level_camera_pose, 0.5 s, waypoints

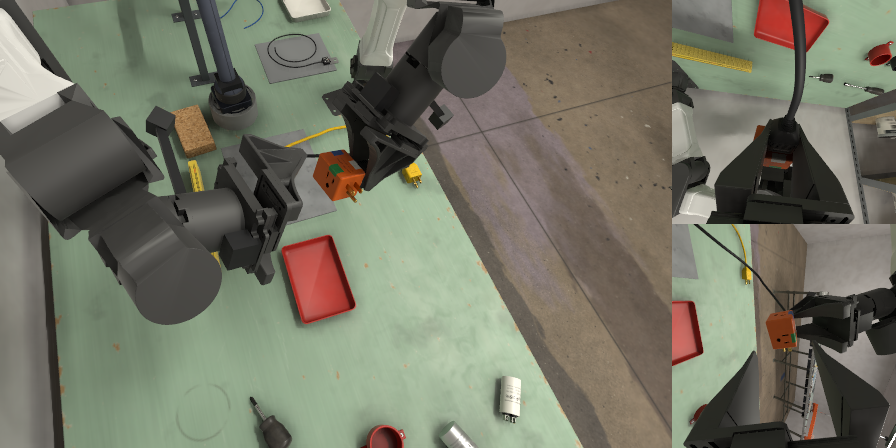R -23 383 243, 80 42 43, 28 -90 35, 66. L 75 433 283, -54 71 -46, 52 -15 -84, 29. Camera 696, 8 90 44, 100 -9 0
R494596311580542543528410535066 L519608321446571454552485416029

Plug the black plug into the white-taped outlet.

R478592310584539538520413545066 L535609331482589457524462411024
